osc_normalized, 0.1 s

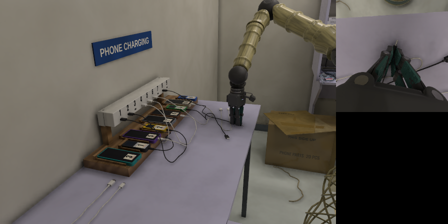R 491 -380 820, 0 1 -100, 74 67 1, 8. Base. Camera 902 799 1356, -6 -93 -36, -100 8 -5

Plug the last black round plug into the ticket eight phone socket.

[0.000, 0.000, 0.000, 0.000, 0.000, 0.000, 1.00, 0.000, 0.000, 0.000]
